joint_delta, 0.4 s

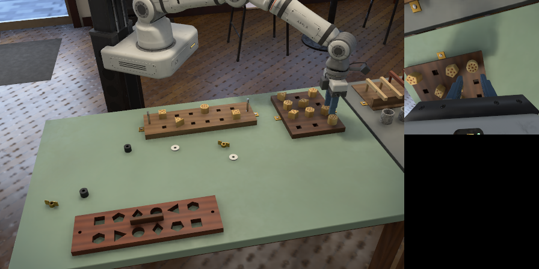R joints 9 68 47 0 65 -34, 787 -111 867, -1 0 -100, 43 -90 -1, 40. Torso joints 531. Base. Camera 863 -1296 1642, -34 71 -62, 92 40 -4

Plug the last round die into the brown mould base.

R494583405502508427500 B500500500
